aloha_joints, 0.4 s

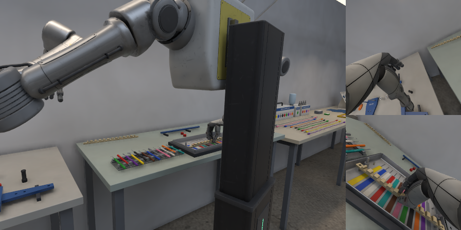R joints -27 79 -54 118 -55 -44 128, 248 -410 893, 14 2 -99, 98 -14 13, 8, tips 17 40 134, 25 63 135, 6 64 135, -11 62 131. L joints 13 57 -11 143 41 -95 51, 501 336 1175, 0 0 -100, -100 0 0, 104, tips 9 10 133, 25 -112 135, 6 -113 135, -11 -113 131. Torso joints 920. Base. Camera -341 658 1261, 63 -75 -18, -77 -64 2
[0.227, 0.999, -0.195, 2.494, 0.714, -1.653, 0.882, 1.00, 0.009, 0.010, 0.133, 0.025, -0.112, 0.135, 0.006, -0.113, 0.135, -0.011, -0.113, 0.131, -0.474, 1.371, -0.949, 2.061, -0.958, -0.770, 2.241, 0.07, 0.017, 0.040, 0.134, 0.025, 0.063, 0.135, 0.006, 0.064, 0.135, -0.011, 0.062, 0.131, 0.920, 0.000, 0.000, 0.000]

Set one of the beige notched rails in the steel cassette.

[0.227, 0.999, -0.195, 2.494, 0.714, -1.653, 0.882, 1.00, 0.009, 0.010, 0.133, 0.025, -0.112, 0.135, 0.006, -0.113, 0.135, -0.011, -0.113, 0.131, -0.468, 1.371, -0.949, 2.056, -0.954, -0.755, 2.244, 0.00, 0.015, 0.061, 0.126, 0.023, 0.051, 0.131, 0.006, 0.056, 0.131, -0.011, 0.058, 0.129, 0.920, 0.000, 0.000, 0.000]
